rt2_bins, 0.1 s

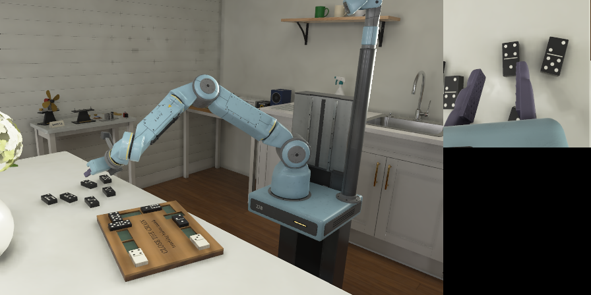R 650 -386 62, 19 -80 -57, -97 -22 -1, 41. Base. Camera 1201 719 488, -69 -67 -27, -70 72 3

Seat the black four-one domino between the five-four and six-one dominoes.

0 128 124 125 129 128 124 111 128 128 128
